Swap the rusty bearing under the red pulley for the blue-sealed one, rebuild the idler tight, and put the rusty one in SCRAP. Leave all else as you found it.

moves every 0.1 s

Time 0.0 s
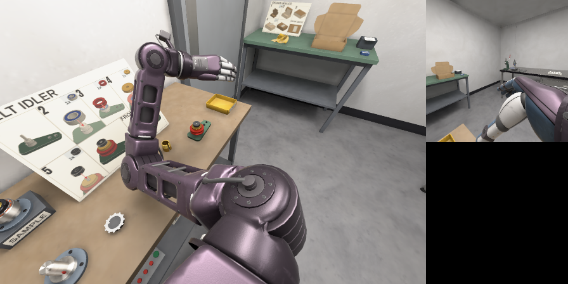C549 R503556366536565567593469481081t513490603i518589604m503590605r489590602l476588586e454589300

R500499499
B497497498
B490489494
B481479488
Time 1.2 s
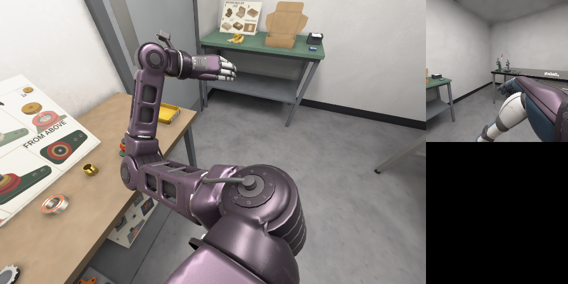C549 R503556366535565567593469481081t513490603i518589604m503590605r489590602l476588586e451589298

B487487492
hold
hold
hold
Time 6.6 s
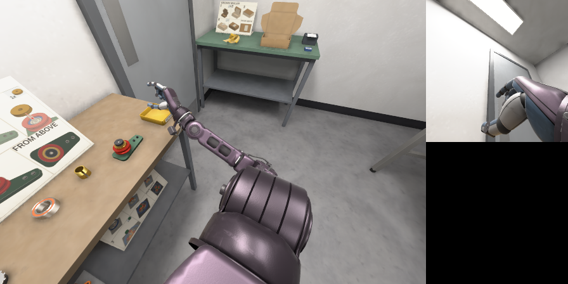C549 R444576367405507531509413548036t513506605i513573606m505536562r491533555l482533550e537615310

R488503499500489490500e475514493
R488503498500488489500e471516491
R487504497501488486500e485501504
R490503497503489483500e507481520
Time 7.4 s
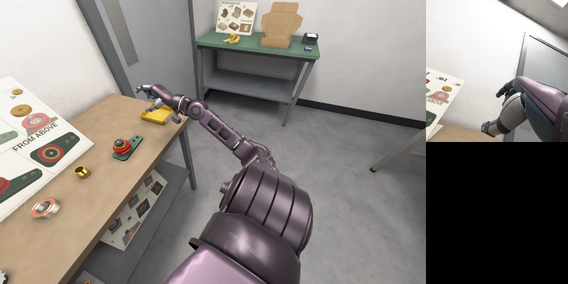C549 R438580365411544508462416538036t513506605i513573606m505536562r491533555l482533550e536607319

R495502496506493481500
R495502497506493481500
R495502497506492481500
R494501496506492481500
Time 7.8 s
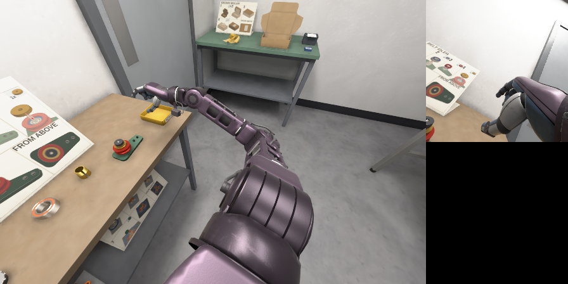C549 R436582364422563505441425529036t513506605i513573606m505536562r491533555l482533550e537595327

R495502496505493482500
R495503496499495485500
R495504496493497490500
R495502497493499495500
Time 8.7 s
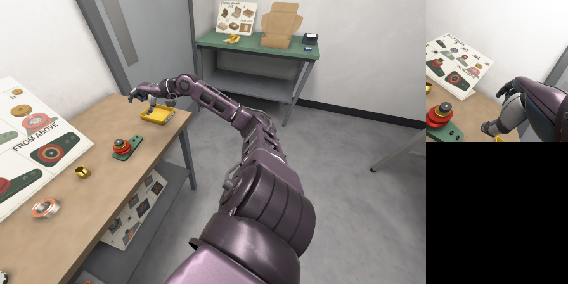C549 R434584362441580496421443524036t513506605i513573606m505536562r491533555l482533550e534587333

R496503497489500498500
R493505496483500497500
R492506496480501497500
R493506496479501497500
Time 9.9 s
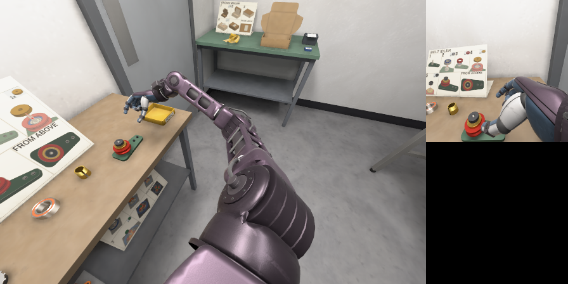C549 R427590357452564440416488554036t513506605i513573606m505536562r491533555l482533550e519588335

R495504496486500495500
R497502497491500497500
hold
R500500499499500499500
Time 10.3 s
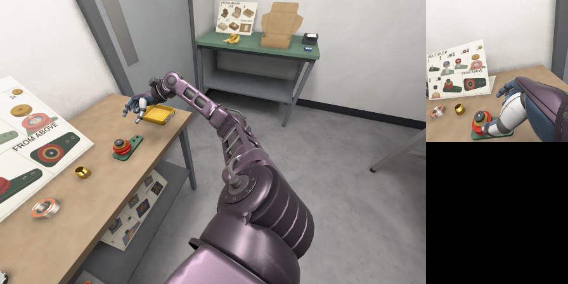C549 R426591356455557431416500555036t513506605i513573606m505536562r491533555l482533550e516588335

hold
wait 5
R500499498
hold
R500499498
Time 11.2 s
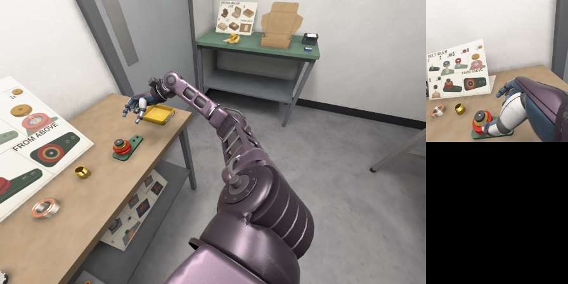C549 R426591356455557431416500555036t513506605i513573606m505536562r491533555l482533550e515588335

hold
hold
R497500496504502497500
R494501492509503493500
R491502489513504490500
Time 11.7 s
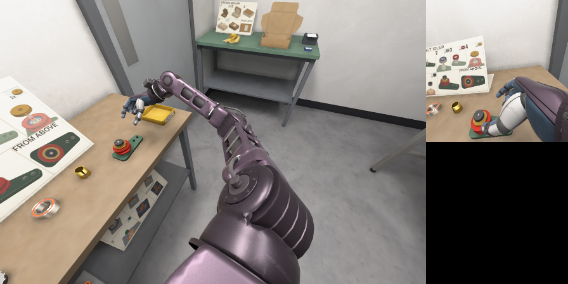C549 R424592355457565437418501557036t513506605i513573606m505536562r491533555l482533550e516587335

R490503488515505488500
R489504488515505487500
R489504487516505486500
R488504486516505486500e487488504
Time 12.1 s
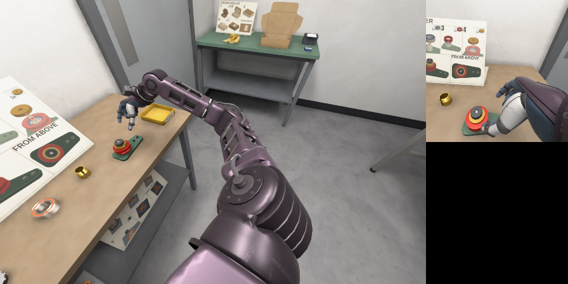C549 R420595351467583455422503563036t513506605i513573606m505536562r491533555l482533550e513583337

R488504486516505487500e486484505
R488504487515505487500e485481505
R489505487515505487500e482480504
R488505487516505487500e478481502
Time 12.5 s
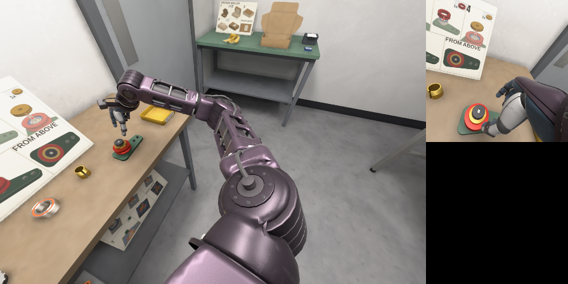C549 R416597347481595476427503569036t513506605i513573606m505536562r491533555l482533550e507577338

R488505487516505487500e474483500
R488504487515505487500e474481499
R490504488513504489500e477472500
R493502491510503492500e483473500
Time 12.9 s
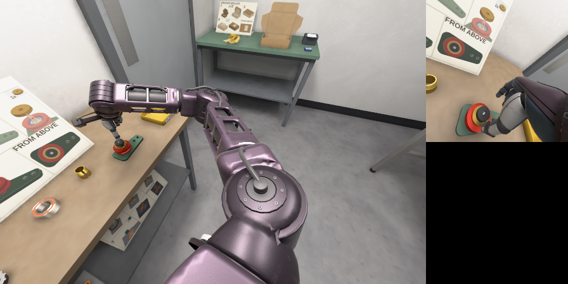C549 R412599343496600495432501573036t513506605i513573606m505536562r491533555l482533550e497568338

R496501494507502494500e490479500
hold
hold
R500500499
hold
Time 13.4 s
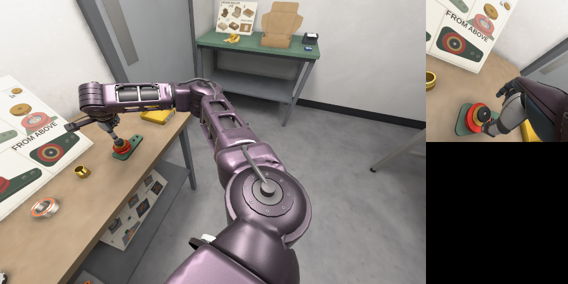C549 R411599343500600500433500574036t513506605i513573606m505536562r491533555l482533550e494562338

hold
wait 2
R502507498t500504500i500497500e504499501
R503515498e504498501
R503517498i500497500e503497501
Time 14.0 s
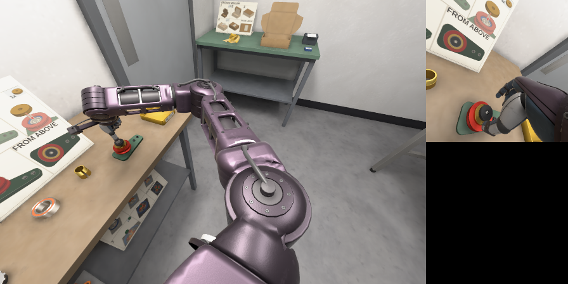C549 R412603343500600500433500574033t513508605i513571606m505536562r491533555l482533550e495563339

R502514499t500503500i500496500e503499501
R501512499t500504500i500496500e503499501
R501511499t501522496i501479496m500500498r500501498l500500499e500501500
Rt500509499i500491499m501500500r500501500l501500500e500500500
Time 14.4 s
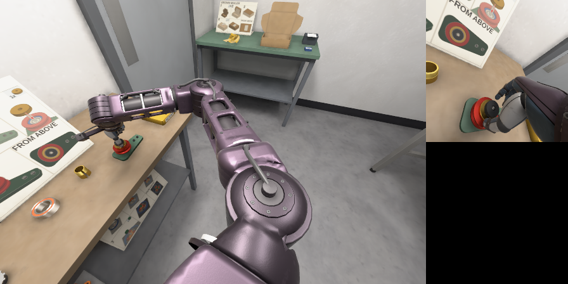C549 R412608343500600500433500574021t513516604i513563605m505536562r491534555l482533550e495562339

Rt500496500i500504500m500500501r500500501
R500500499t500490501i499510501l500500501
Rt500491501
Rt500496500i500503500
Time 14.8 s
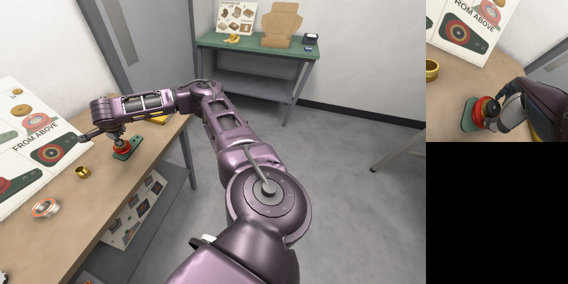C549 R412609343500600500433500574027t513512604i513567605m505536562r491534556l482533550e495562339

Rt500507500i500495500
Rt500507500i500495500
Ri500495500
Rt500504500i500495500
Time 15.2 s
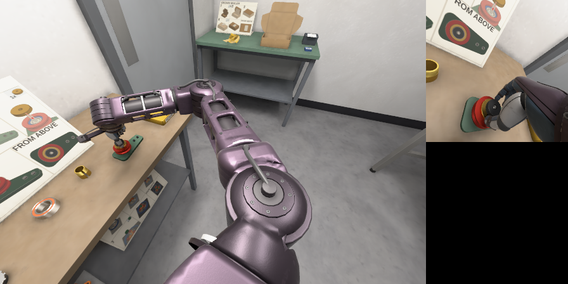C549 R412609343500600500433500574020t513517605i513563605m505536562r491534556l482533550e495562339

Rt500504500i500495500
Rt500504500i500495500
Rt500504500i500495500
Rt500499500i500494500
Rt501507498i501493498r500500499l501500499
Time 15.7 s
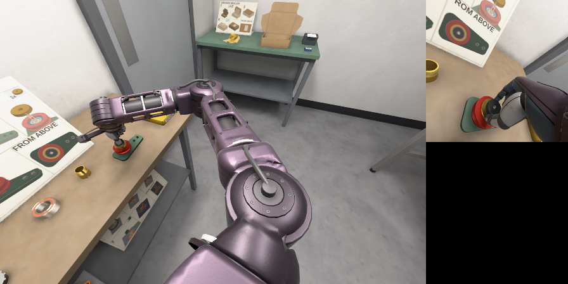C549 R412609343500600500433500574015t513519605i513558606m505536562r491534556l482533550e495562339

Rt502520494i503481494m500500498r500500498l501500498
Rt503531488i504472488m500500497r500500497
Rt503532487i504471487l500500498
Rt504532487i504470486m500500497r500500498l500500498
Rr500500498
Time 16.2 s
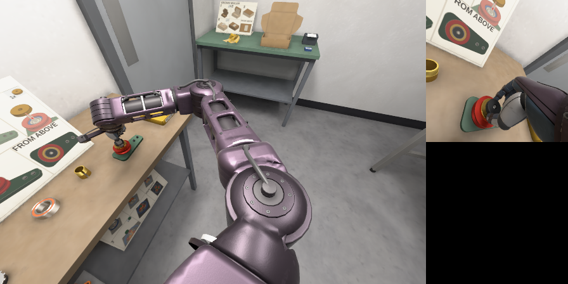C549 R412609343500600500433500574012t512522604i515557605m505536559r492534553l482533548e495562339

Rm500500497r500500498l501500498
Rr500500498
hold
Rm500500497r500500498l500500498
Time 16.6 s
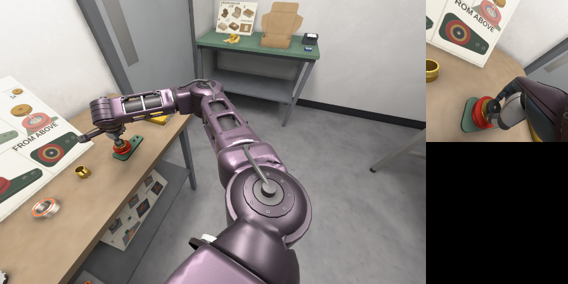C549 R412609343500600500433500574012t512522604i512556605m505536556r492533551l483533546e495562339

hold
R500499499500490500500
R500499499500471500500m500501499r500501498l500501499
R501499498500456500500
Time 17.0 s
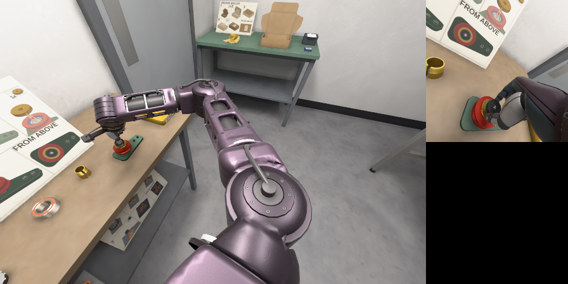C549 R412609343501600500422501562012t513522604i512556605m505537554r492533549l482533544e498562339

R501499498500450500500
R500499498500449500500
R500499498500449501500
R501499498500449501500
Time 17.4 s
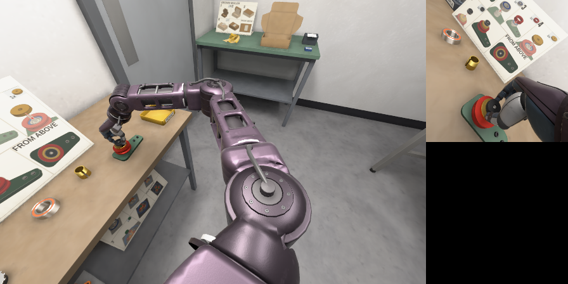C549 R412609343501600500400501499012t514522604i512557605m505537553r492534548l482534544e501563340

R501499498500449501500
R500499498500458501500e477504494
R500499497500477501500
R501499497500492500500
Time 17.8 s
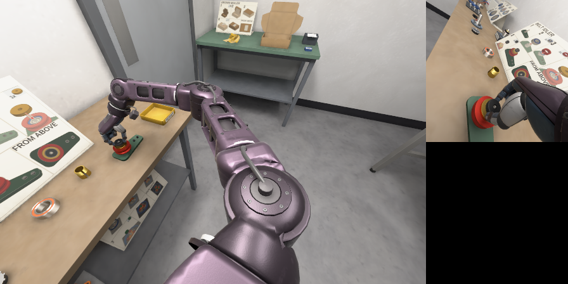C549 R412609342500600500414500448012t514522604i512557605m505537553r492534548l482534544e495565338

hold
Rt501531487m500501499r500501499l500501499
Rt500524491i504476491
Rt500509498i501492498m501500500r500501500l501500500
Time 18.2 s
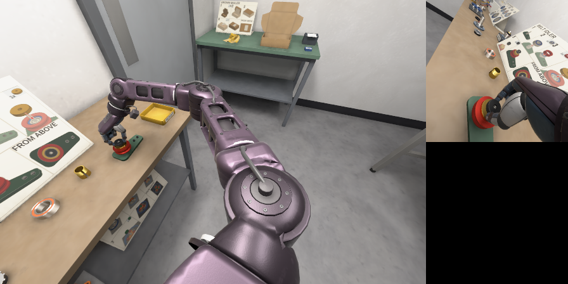C549 R412609342500600500415500447013t513522604i512557605m505538553r492535547l482535543e494565338

R500499498t501499500i500501500m500499501r500499501l500499501
Rt501497500i500503500
Rt501495500i500504500
Rt500483500i500517500m500499504r500500502l501499502
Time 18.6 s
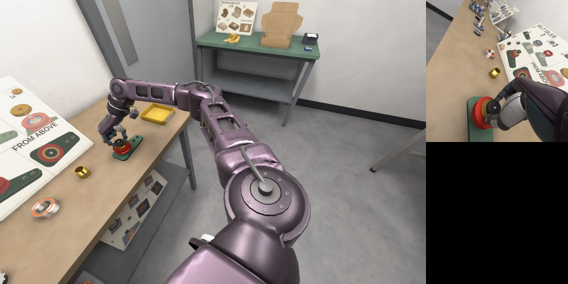C549 R412609342500600500415500447018t514518604i512560605m505537554r492534548l482534544e494565338

Ri501514500m500500505r500501504l501498503
Rt499490500m500500505r500500504l500499504
Ri500502500m500500505l500500503
Rm500500504r500500502l500500502
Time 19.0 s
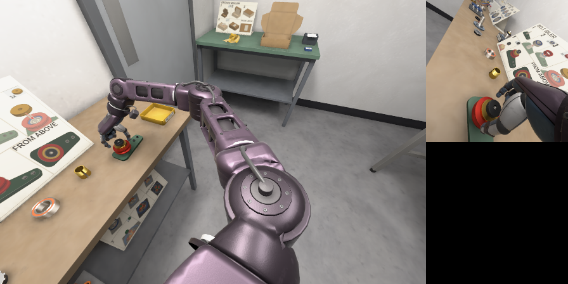C549 R412609342500600500415500447038t513504605i513574605m505537559r492534552l482533548e494565338

R502500499500500501500t500501500r500500502
R506502503496500507500l500500502
R512504506493500512500t500501500r500500502
R517503504494500510500
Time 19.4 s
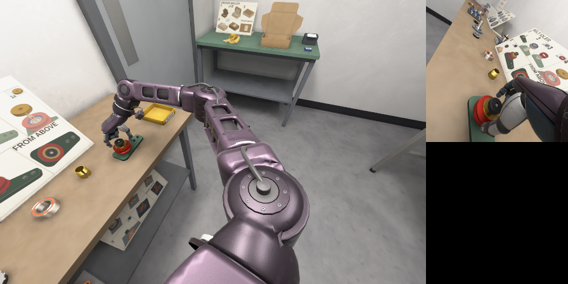C549 R414610344492600495416491447037t513505605i512573606m505537562r492534554l482533550e499567339

R520501499
R518499497
R517499500i501496500
R514499506i501494500
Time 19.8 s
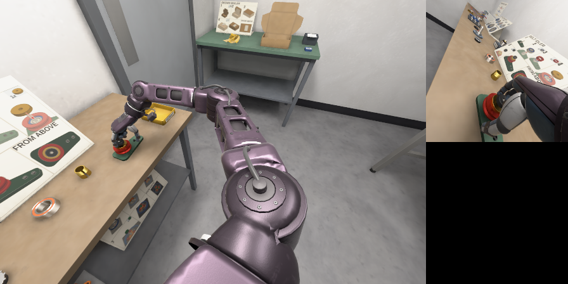C549 R420610343488599493416486447040t513505605i512578605m505537562r492534555l482533550e507568340

R512499511i501492500
R506499514i499491500
R500499516i499491500
R492500515i497495500
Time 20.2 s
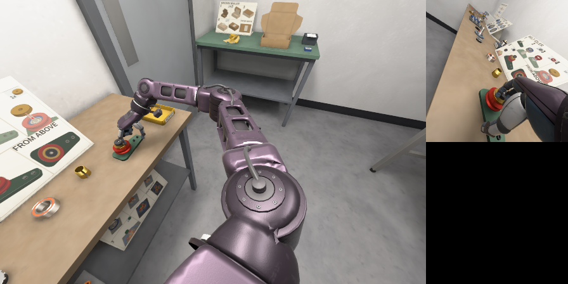C549 R423610348488599493416486447035t513506605i515569605m505537562r492534555l482533550e507568340

R488500510i497500500
R486499503i498504500
R485499497i499506500
R487499492i500508500
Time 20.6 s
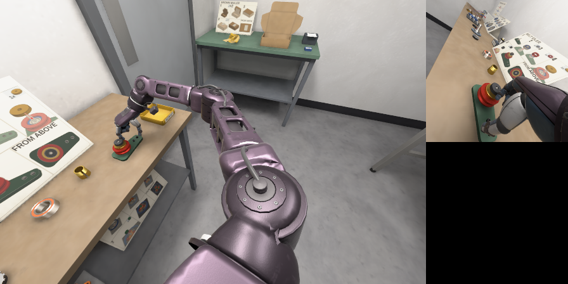C549 R419610351488599492416486448032t513506605i512565605m505537562r492534555l482533550e501569339

R489500486i500511500
R493500482i500512500
R499499480i502512500
R507498481
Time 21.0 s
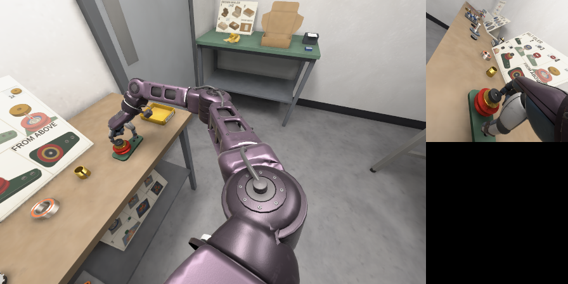C549 R416610346488599493416486448039t513506605i511577605m505537562r492534555l482533550e501569339

R512499488e515496503
R514500495i501496500
R514500500i500495500
R512499505i500492500
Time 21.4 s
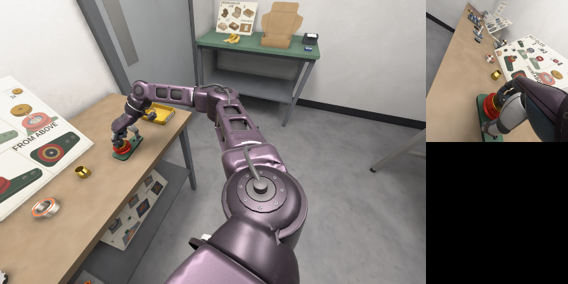C549 R420610343488599493416486447040t513506605i513580605m505537562r492534555l482533550e507568340

R510499510i499492500
R505499514i499491500
R500499516
R493500516i496493500
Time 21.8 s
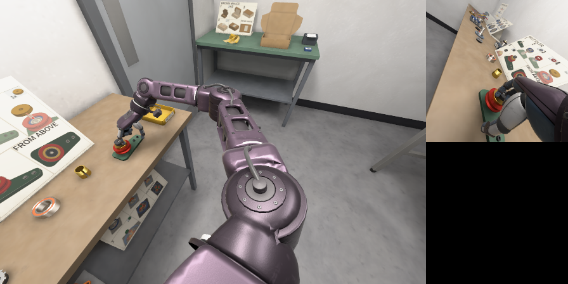C549 R423609347488599492417486447036t513506605i517572605m505537562r492534555l482533550e507568341

R488500511i496499500
R486500503i497501500
R485499497i498504500
R487499492i499506501
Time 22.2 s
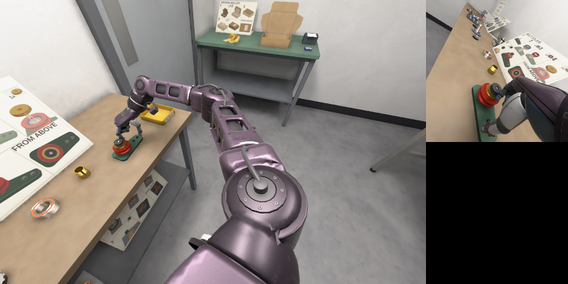C549 R419610351488599492416486448032t513506605i511564605m505537562r492534555l482533550e501568339

R489499487i500509501
R493499483i500511500
R498499480i501511499
R502498483i502507499
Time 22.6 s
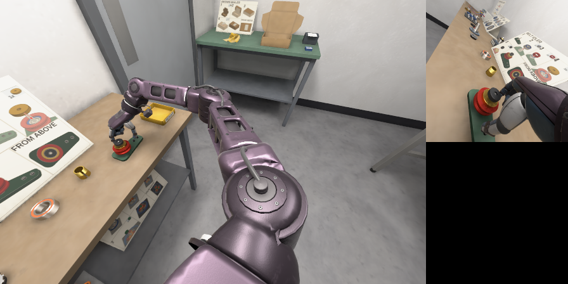C549 R416610346488599492416486448038t513506605i510576605m505537562r492534555l482533550e501568338

Ri502502500
Ri501498500
R500501500i501496501
Ri501494501
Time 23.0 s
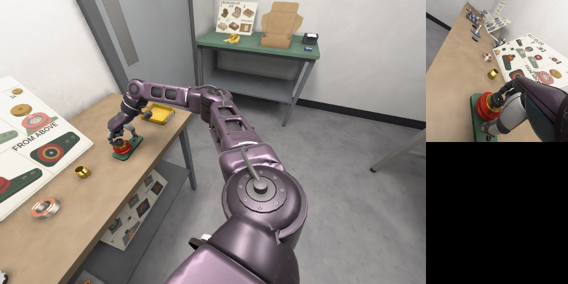C549 R416609345488599493416486447039t513506605i512577605m505537562r492534555l482533550e501569339

R503499497
R508499494i500494500
R512500494i500493500
R515500497
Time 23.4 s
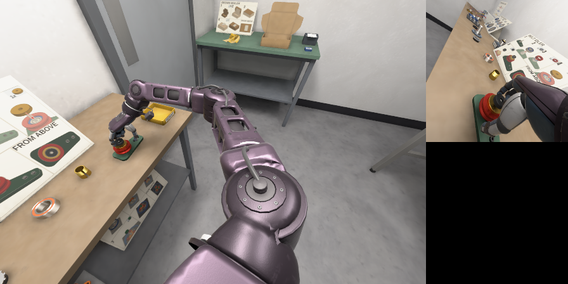C549 R419609344488599493416486447039t513506605i512577605m505537562r492534555l482533550e504568340

R516499502i501491500
R514499508
R509499513i500490500
R502500515i498492500
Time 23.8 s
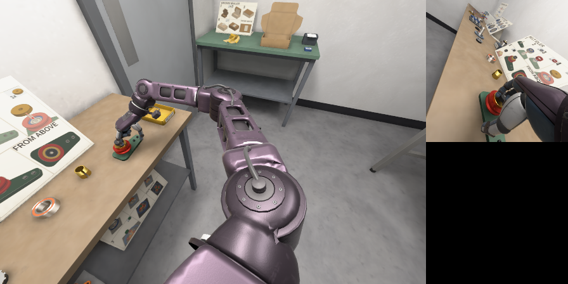C549 R423609346488599493416486447035t513506605i515571605m505537562r492534555l482533550e508568341

R496500514i498496500
R491500510i499502500
R488498506i499506500
R486498500i499507500
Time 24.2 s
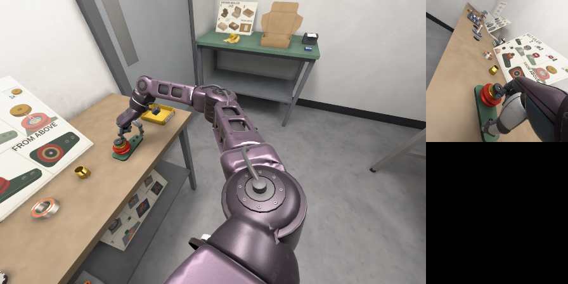C549 R421609351488599492416486447033t513506605i513566605m505537562r492534555l482533550e503569339

R485499495i499509500e487496498
R487499489i500511500
R491499484i500513500
R497499481i501512500
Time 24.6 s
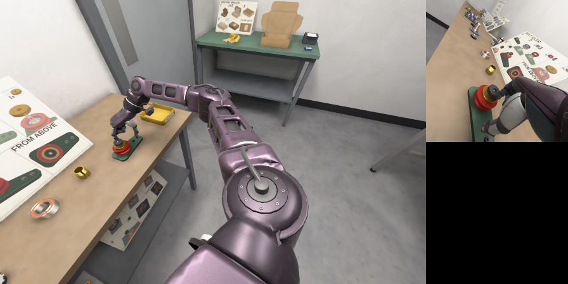C549 R416609349488599493416486448036t513506605i510572605m505537562r492534555l482533550e500568338

R504499481i503508500
R510499486i503502500
R513500492i501496500
R513500497i500494500
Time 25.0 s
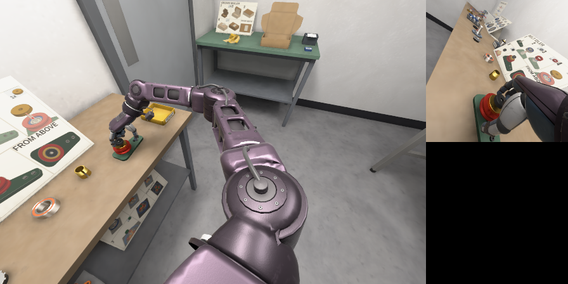C549 R419609344488599493416486448040t513506605i513580605m505537562r492534555l482533550e504568340

R513499502i499493500
R512499507i499493500
R509499512i499491501
R503499515i498491501
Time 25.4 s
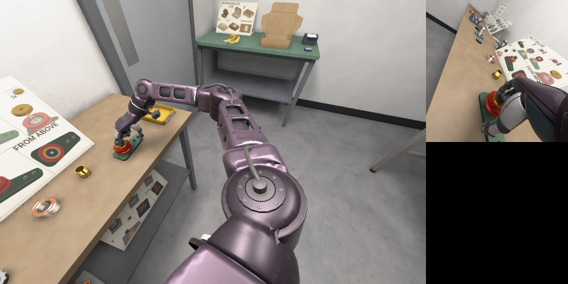C549 R423609345488599493416486447039t513506605i515578605m505537562r492534555l482533550e508568341

R497500516i497491500
R490500514i495495499
R486500507i497500499
R485499501i498504500
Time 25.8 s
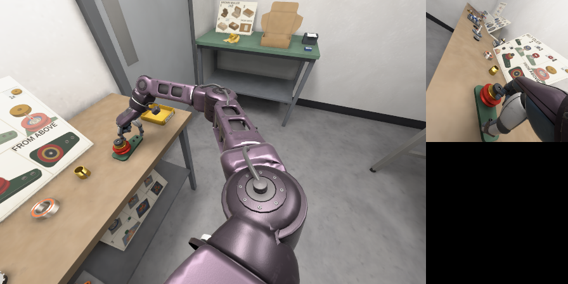C549 R421609350488599492416486447033t513506605i512566605m505537562r492534555l482533550e503568339

R486499495i499506500
R487499489i500509500
R491499485i501511500
R496499481i501512500
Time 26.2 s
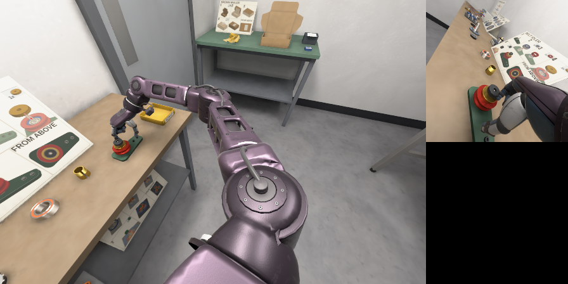C549 R416609349488599493415486448034t513506605i511569605m505537562r492534555l482533550e500568338

R503498479i502509500
R510498484i503503500
R514499492i502500500
R514500498i501498501
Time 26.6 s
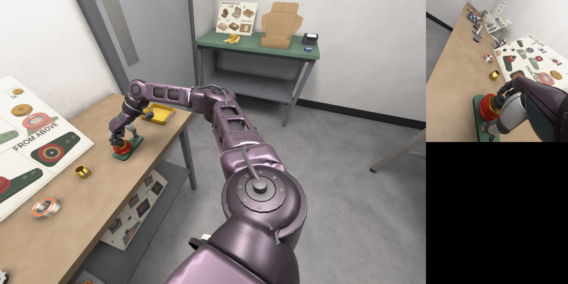C549 R419609344488599493416486448039t513506605i513579605m505537562r492534555l482533550e504569340

R513500502i500495501
R512499507i499493501
R508499511i499491500
R503499515i498490500
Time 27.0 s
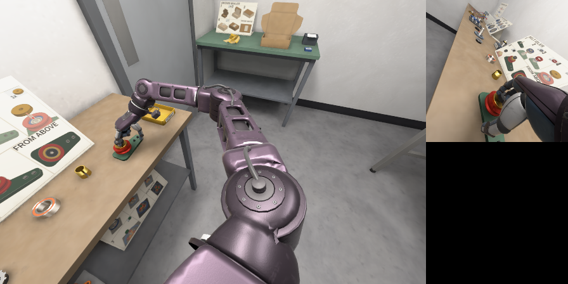C549 R423609346488599492416486447040t513506605i516579605m505537562r492534555l482533550e508569341

R497500516i498490500e490497500
R490500515i496493500
R485500508i497499500
R485499500i497502500
